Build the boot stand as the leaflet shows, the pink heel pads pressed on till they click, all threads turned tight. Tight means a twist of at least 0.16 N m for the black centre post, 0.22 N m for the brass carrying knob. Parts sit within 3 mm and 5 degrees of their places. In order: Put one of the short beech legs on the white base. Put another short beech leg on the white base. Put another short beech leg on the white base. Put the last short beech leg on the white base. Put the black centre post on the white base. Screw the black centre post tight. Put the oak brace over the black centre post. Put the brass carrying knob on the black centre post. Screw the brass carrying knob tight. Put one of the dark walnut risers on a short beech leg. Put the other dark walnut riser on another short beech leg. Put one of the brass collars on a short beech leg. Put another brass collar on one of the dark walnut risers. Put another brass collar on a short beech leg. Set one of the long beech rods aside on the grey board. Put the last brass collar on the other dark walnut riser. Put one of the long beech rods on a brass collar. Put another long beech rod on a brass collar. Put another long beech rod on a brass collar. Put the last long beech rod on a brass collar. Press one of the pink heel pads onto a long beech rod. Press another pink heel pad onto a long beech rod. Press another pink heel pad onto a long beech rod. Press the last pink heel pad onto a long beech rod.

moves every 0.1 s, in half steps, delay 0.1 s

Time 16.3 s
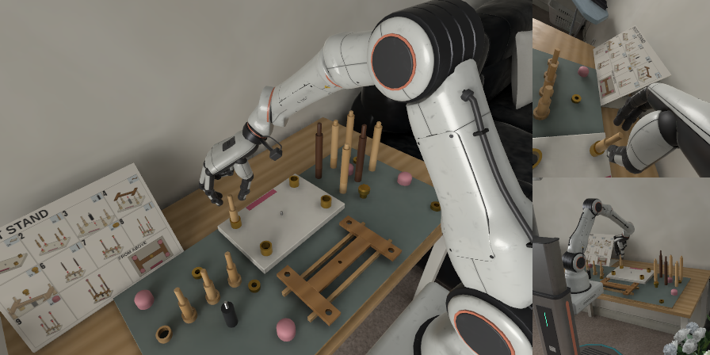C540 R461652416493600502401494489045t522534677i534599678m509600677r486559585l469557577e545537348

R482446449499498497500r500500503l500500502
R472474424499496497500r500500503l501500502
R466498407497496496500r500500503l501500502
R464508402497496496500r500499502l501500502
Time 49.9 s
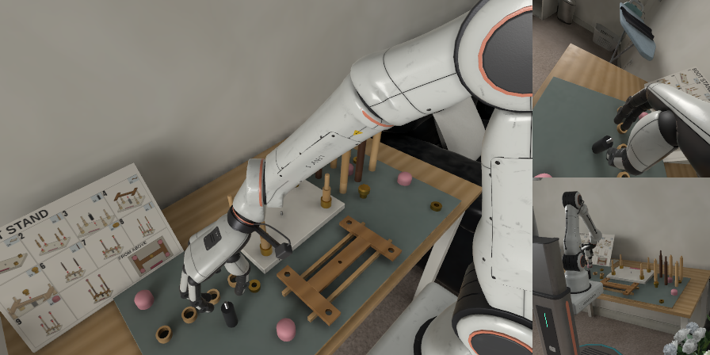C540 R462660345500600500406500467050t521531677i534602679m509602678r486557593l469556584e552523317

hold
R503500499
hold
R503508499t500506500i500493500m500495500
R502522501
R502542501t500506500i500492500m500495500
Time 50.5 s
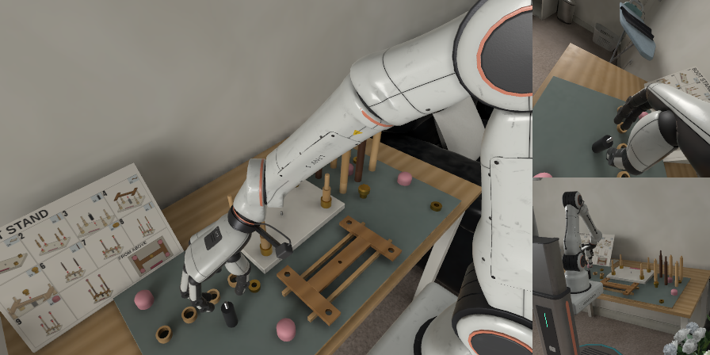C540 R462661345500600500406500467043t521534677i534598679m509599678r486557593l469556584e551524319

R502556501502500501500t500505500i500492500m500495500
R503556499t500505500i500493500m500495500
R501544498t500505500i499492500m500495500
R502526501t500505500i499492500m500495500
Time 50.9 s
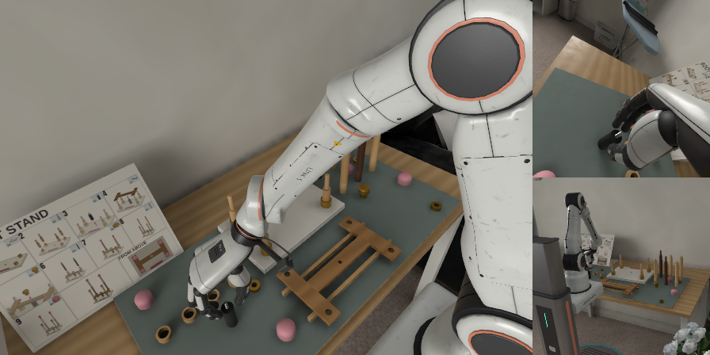C540 R462672345500600500406500466030t521540677i534589679m509593678r486557593l469556584e545527323

R502510501500498500500t500505500i500495499m500495500
R503500499500496500500t500500499i500499499m500494500
R503498499501496503500t500500499m500494500
R502498501501496503500t500507498i499494499m500499499
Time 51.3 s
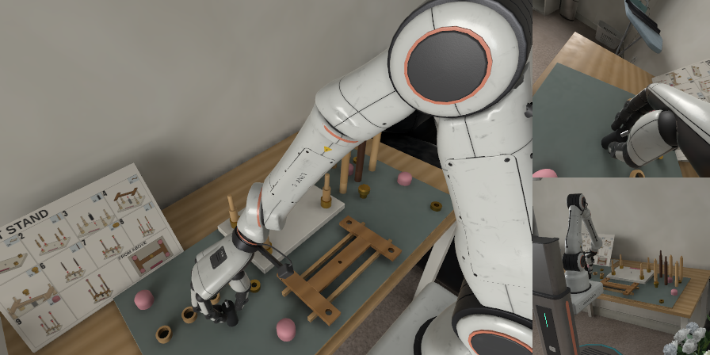C540 R462675345500600501406500465023t521541677i534585678m509587679r486557593l469556584e542528325

R502498501500496500500t501514497i499492498m500498498r500501497l501500497
R502490501500496500500t501516497i499492498m500497498r500500496l501501496
R502474501500498500500t502514497m500495498r500500496
R503452504r500500496l501501496
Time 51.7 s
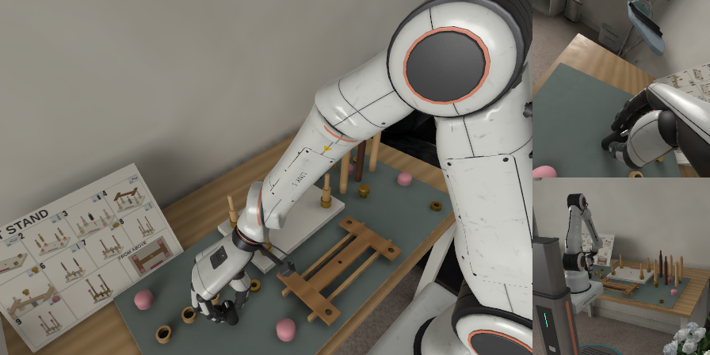C540 R462674345500600501408500462021t520543677i534583679m509588678r486557590l470556581e543527324

R502432510500498500500r500500496
R505436534500494500500t503515496i498491497m499494497r500501496l501501497
R506458569498488499500t503517496i498490497m499493497r500501496l500501497
R507478597499484497500r500501496l500501497
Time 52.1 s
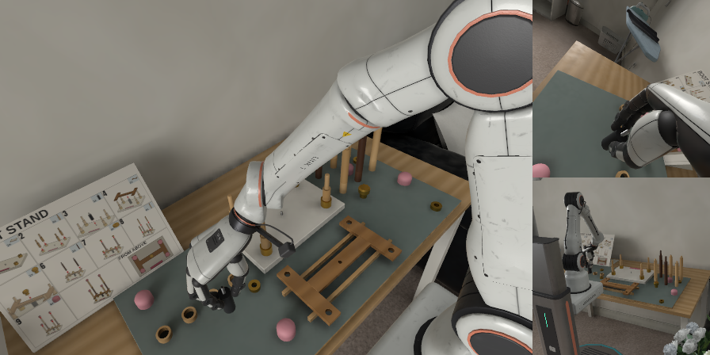C540 R463661350499600501409499459021t521544677i534583679m509587678r486558585l470557577e549525323

R507490606499484497500r499501496l500501497
R510494605499484497500r499501497l500501497
R516494606499482497500
R523494603500482500500r500502498
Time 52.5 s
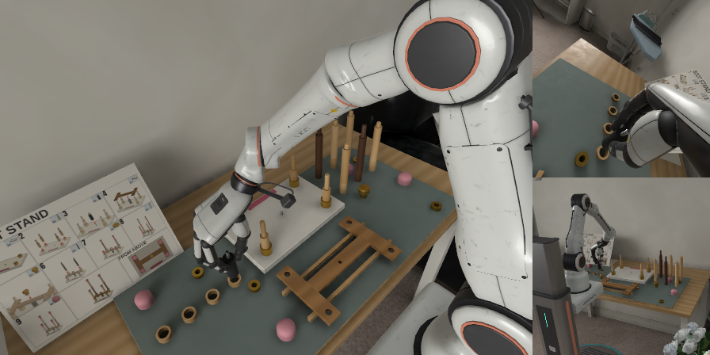C540 R464659370499600501414500449020t521544677i534583679m509587678r486559581l469559574e545529332

R531494600500484500500
R541494599501484498500
R548494593501482498500
R556494586501482498500
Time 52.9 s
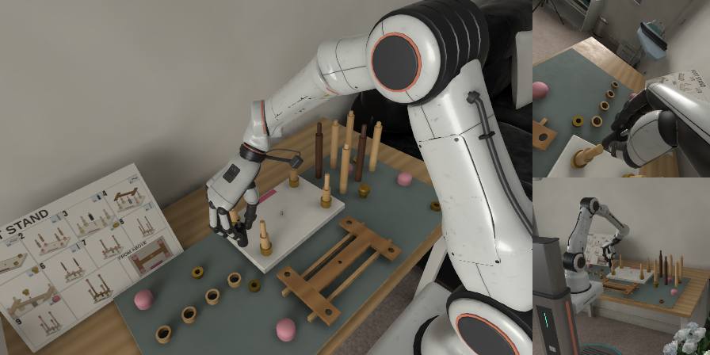C540 R470658392499600500422499438020t521544677i534583679m509587678r486560580l469559572e543537346

R562494583501484498500
R566494580501484498500
R570494578501482498500
R563502570501484498500
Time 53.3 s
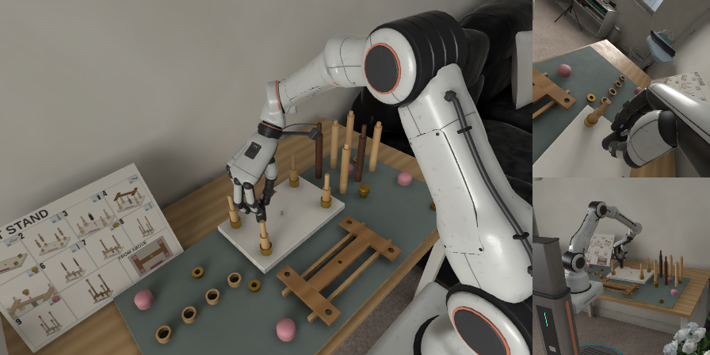C540 R485657413499600500432499427020t521544677i534583679m509587678r486560580l469559572e546545360

R553518558501488498500
R536530539501492498500t503517495i497489496r499501499
R517534518501496498500
R507524504502498496500
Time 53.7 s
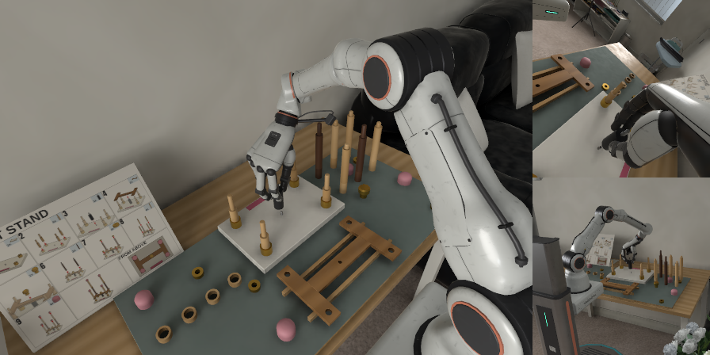C540 R495661425499600500438499421020t521544677i534583679m509587678r486561579l469559572e547553368

R501510498
hold
hold
hold
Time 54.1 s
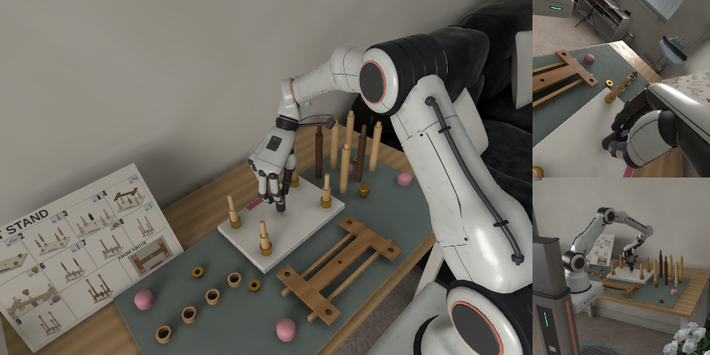C540 R496664425500600500439500421020t521544677i534583679m509587678r485561579l469559572e546553368

R501498498
hold
R502498496
hold
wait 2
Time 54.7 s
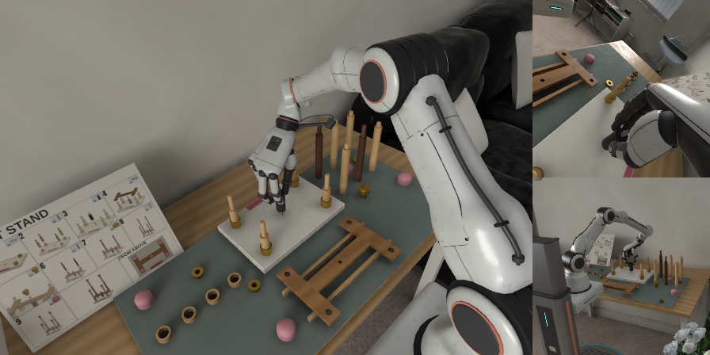C540 R496664425500600500439500421020t521544677i534583679m509587678r485561579l469559572e547553368

R502504496497500501500
R503510495496500500500
R502510496496500500500
R501508498
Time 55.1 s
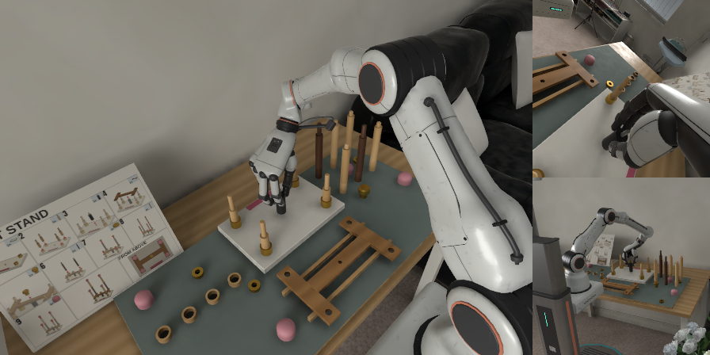C540 R496665424500600498439498421020t521544677i534583679m509587678r485561579l469559572e546555369

R501510498
R501512498
hold
R501500498
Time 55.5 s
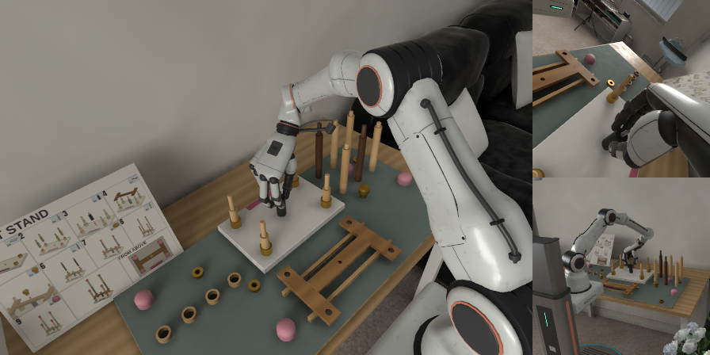C540 R496668424500600498439498421020t521544677i534583679m509587678r485561579l469559572e546556370

hold
hold
R501498498500516500500
R501498498500538500500
R499498497500564500500
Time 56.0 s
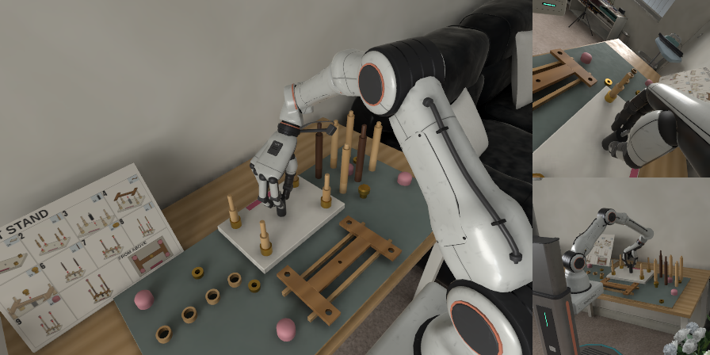C540 R496668424500600497428498430020t520544677i534583679m509587678r485561579l469559572e548553368

R499498497502586501500
R499498497501596503500
R499498497503598504500
R499498497504596502500
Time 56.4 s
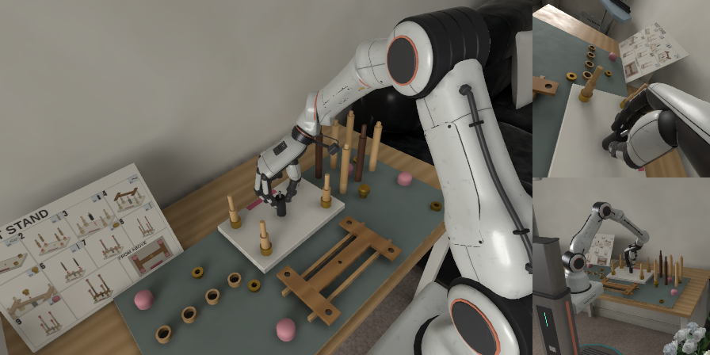C540 R495668424499600497402498483020t521543677i534583678m509587678r485561579l469559572e553543360

R499498497504598502500
R498498499504592502500t504517496i498489496m500495498
R498498499503588499500
R499498497503572499500
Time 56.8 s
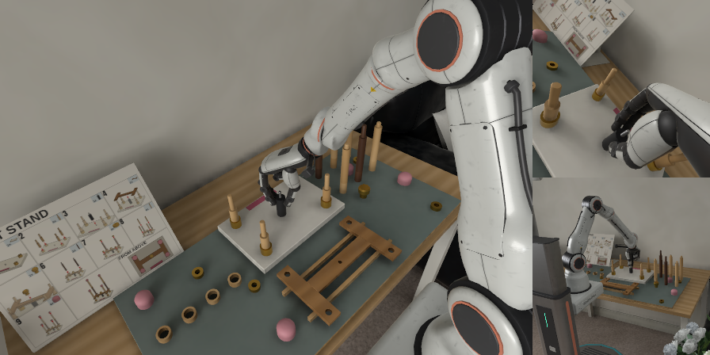C540 R495668424496600498420498560020t521543677i534582678m509587678r485561579l469559572e556531342

R501498498503550499500
R500498500503528499500
hold
hold
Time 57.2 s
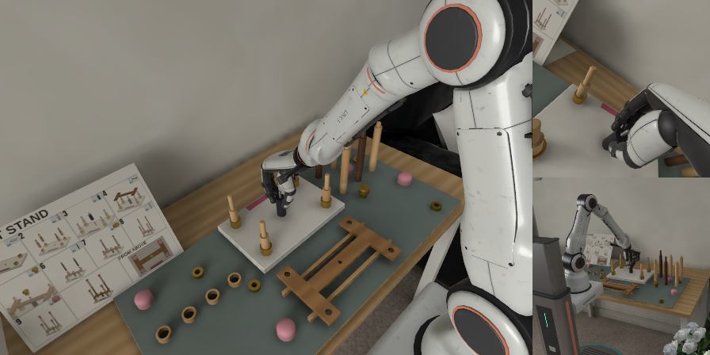C540 R495668424496600500437498578020t521544677i534583678m509587678r485561579l469559572e555529338

R501498498501496498500t503514497i498490497m500496499
R501498498501494498500t501506499i499496499m500498500l500501500
R501498498500486500500t500499500i500500499m500500499l500500501
R501498498500478500500t500499500i500501500m500501500l500499500
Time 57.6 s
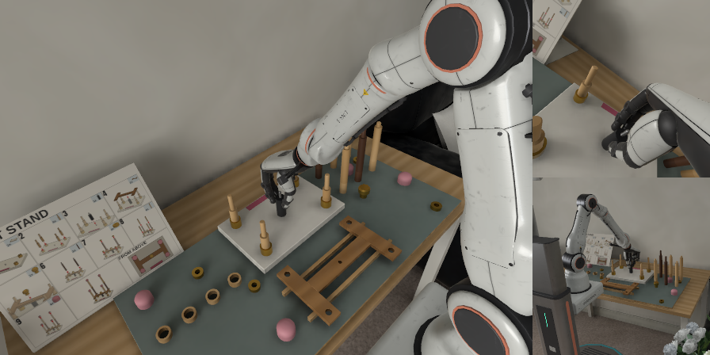C540 R495667424497600500432498574022t521543677i534584679m509588678r485561579l468560572e555529339

R498498499497474496500t500498500i500501500m500502500l501499500
R498498499495472493500t500498500i500502500m500502500l501500500
R500500500493472492500t500496500i500504500m500505500r500500501
R502498501494472490500t500495500i500509500m500506500r500499502l501497504
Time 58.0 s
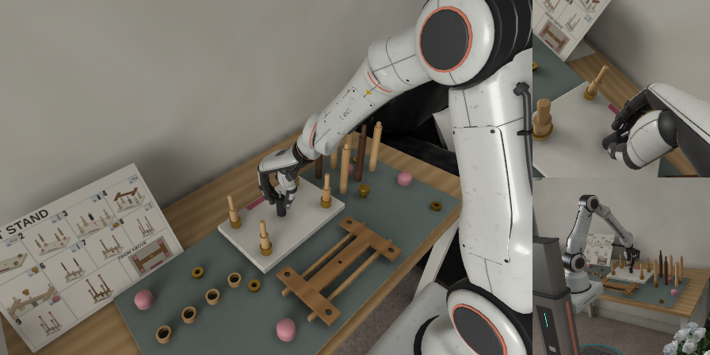C540 R495668424502600497419504558028t521540677i534587679m509591678r485561579l469559572e555531342

R502498501494472490500t500498500m500504500r500497509l501497508
R498498499493464487500m500501500r500498506l501498505
R496498500492448480500t500502499l501500503
R496500500493436474500i500500499r501498505l501500502
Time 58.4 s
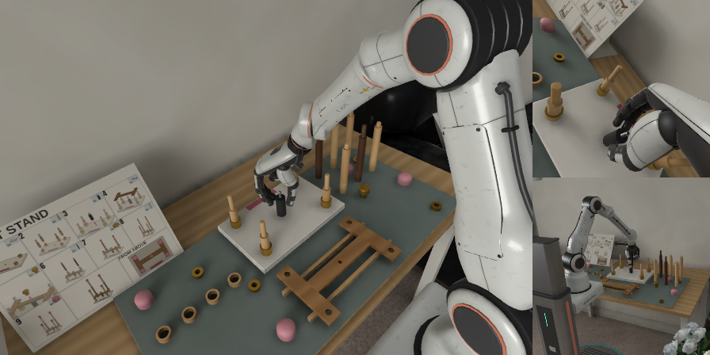C540 R495667424515599495406516531035t521538677i534594679m509595678r486558586l469556579e552534348

R496500500496430473500
R497500496499428477500r500498504l501500502
R498498495501426485500r500500503l500500502
R499498493500430496500l500500503
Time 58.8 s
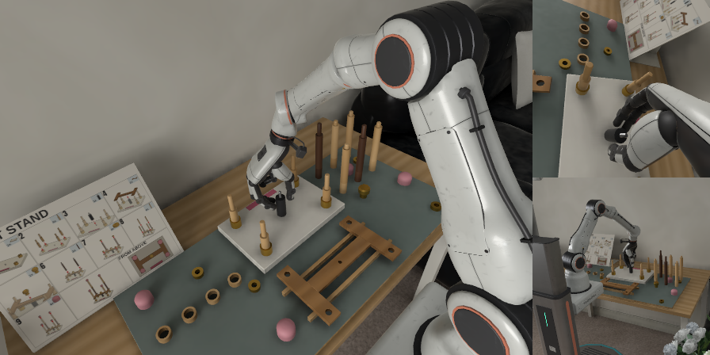C540 R495668424531595509408532478034t521539676i534594678m509594678r486556592l470556582e546540354

R500498496498442499500r500501502
R500498496498460499500l501500502
R499498497499482502500
R501500498499496502500
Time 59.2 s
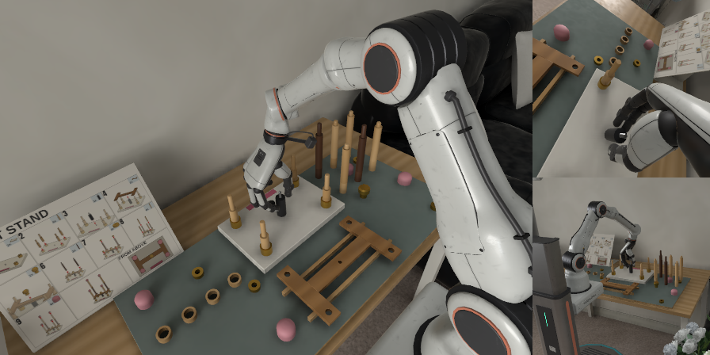C540 R495668424527595518419532451034t521539676i534594678m509594678r486557594l470556584e544542355

hold
hold
Rt500503500i500497500m500496500
R499498497500502500500t500504500i500496500m500495500
R498498499500504500500t500504500m500495500
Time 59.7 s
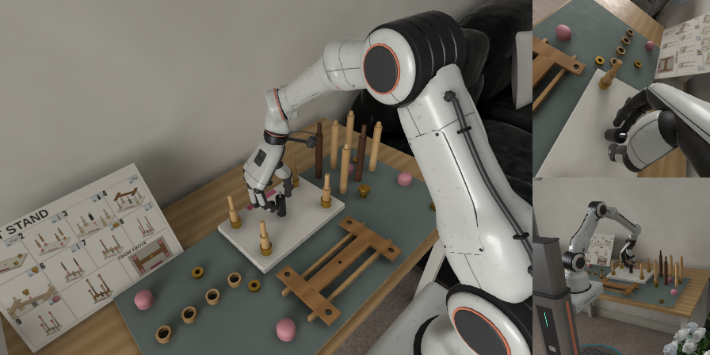C540 R495668424527595517419532451033t521539676i534593678m509594678r486557594l470556585e544543356

Rt500499500i500496500m500495500
R501498498500502500500i500496500m500494500
R503498499500502500500i500496500m500500499
R503498499500504500500t500504500i499500500m500498499
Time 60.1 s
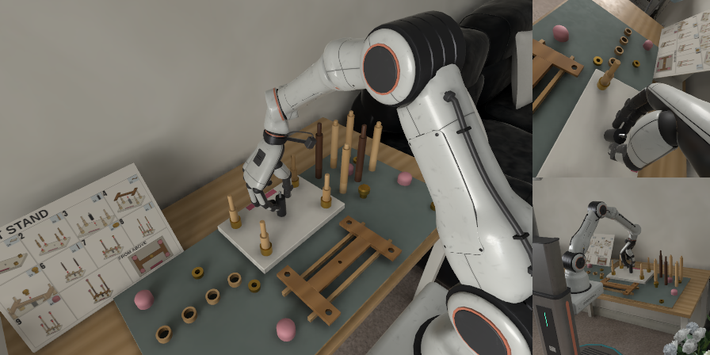C540 R495668424528595516418532452028t521540677i534588678m509588679r486557594l470556585e544543356

R503498499500508500500t501510498i499499499m500496498r500501497l500500498
R502498501500526500500t501512498i499496499m500494498r500500496l501500496
R501498503500546500500t501510498r500500496
R501498503500564500500t501511497i499495498m500492497r500500496l501501496
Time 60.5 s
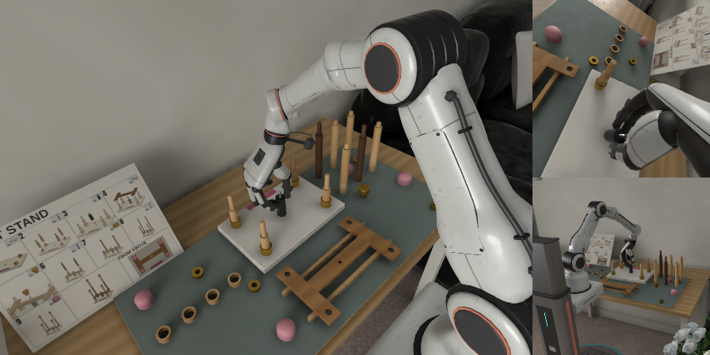C540 R495668424530595512412532465025t521542677i534588678m509589678r486557591l470556582e545542355

R502500505503580499500t501512497i499494498m500491497r499500496l501501496
R504500505503584499500t502514496m500490496r499500496
R505498503503576499500r500501496l500500497
R505498503503572499500i499494498r500501496l500500497
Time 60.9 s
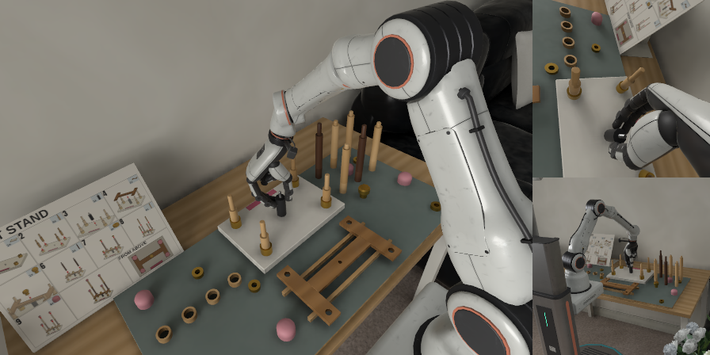C540 R495668425531595493407532519025t521542676i534588678m509589678r486557586l470557577e547538351

R504498500501570498500m499489496r500501496l500501497
R504498500501566498500
R504498500501562498500r499502498l500501498
R505498498501560498500
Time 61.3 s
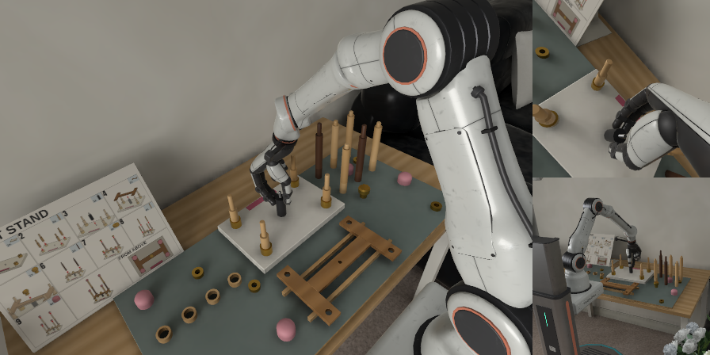C540 R495668425524595479426532559025t521543676i534588677m509589678r486558582l470558574e548536348

R505498498501560498500r499502498l500501498
R505498498501560498500
R505498498499560497500r500502499
R505498498499562497500
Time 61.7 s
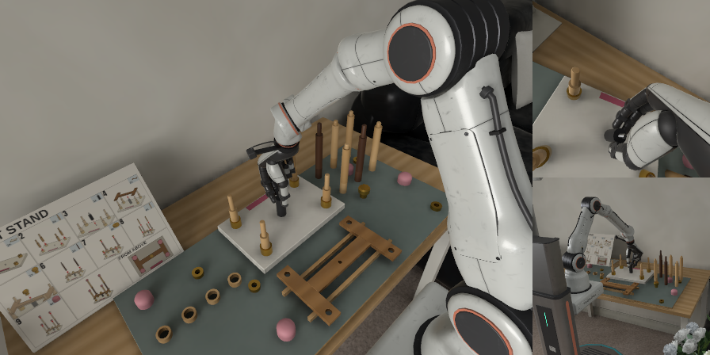C540 R495668425510595470465531588025t521543676i534588677m508589678r485560580l469559572e548534345

R506498497499564497500
R506498497499566497500
R505498496499570497500
R506498494497578496500
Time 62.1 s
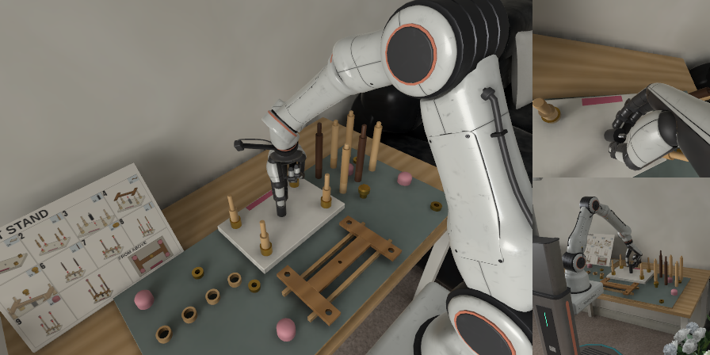C540 R495668425496595468506532595025t522543676i534588677m508589678r486561580l469559572e546534343

R506498494497586496500
R506500492498596499500
R505498491498604499500
R505498491496608498500t500514497
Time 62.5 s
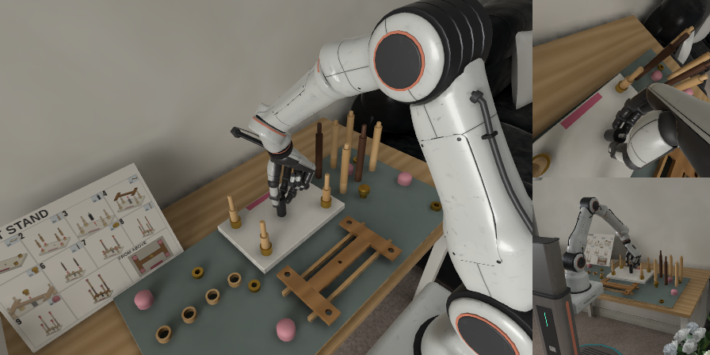C540 R496668425475595479569532564025t522543676i534588677m508589678r486561580l469559572e542536345

R503498490496606500500
R500498491497608501500
R498498490497610501500
R496498491497608501500
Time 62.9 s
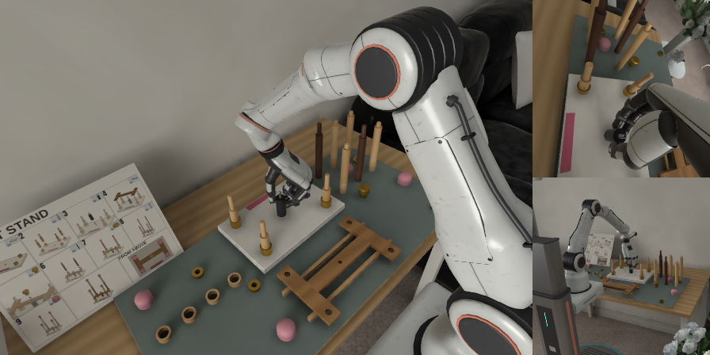C540 R496668424468595504594533492024t521543677i534588677m508589678r486561580l469559572e537541350

R496500491497608501500
R495500493498608504500
R494498494500606504500
R495498497498584504500
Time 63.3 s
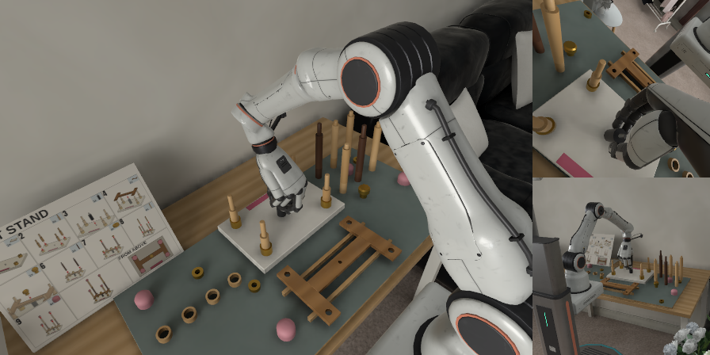C540 R496668424481595526558533425024t521543677i534588677m508588678r486561580l469559572e536546355

R496498498498556504500
R500498500501528503500
R501498498
R501498498501500503500
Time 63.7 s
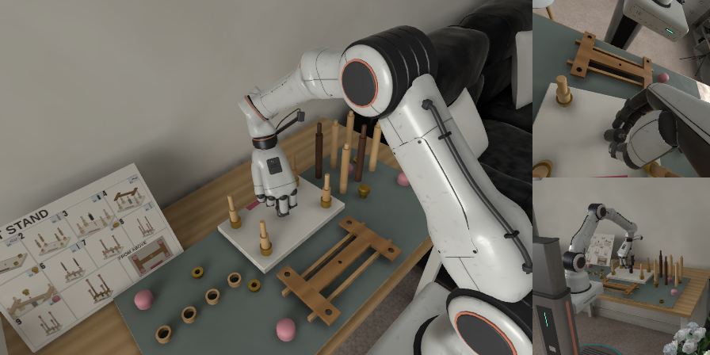C540 R495668424491595531527532409024t521543677i534588677m508588678r486561580l469559572e537547356

Rt500510497i499496499m500492496
Rt500508498i499497500m500493498
R501498498502498501500t500503499i500499500m500497499
R503498499502496501500t500500501i500500499m500501500
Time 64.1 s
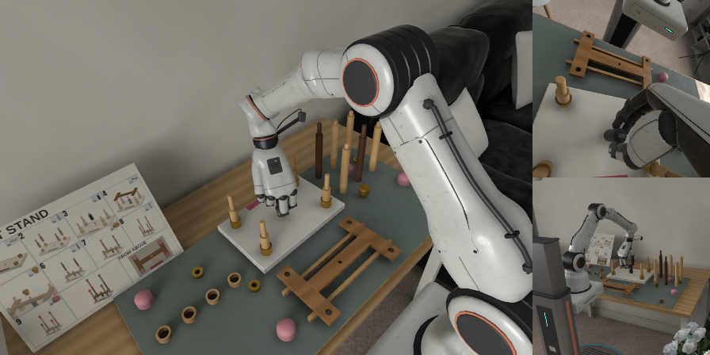C540 R495668424490595531527532409025t521542677i534588678m508588678r486561580l469559572e537546356

R503498499500488500500t500499500i500501500
R503498499500478500500t500499500i500502500m500503500
R504500500502456501500t500498499i500502500m500503500
R506500501502434501500t500497500i500503500m500504500
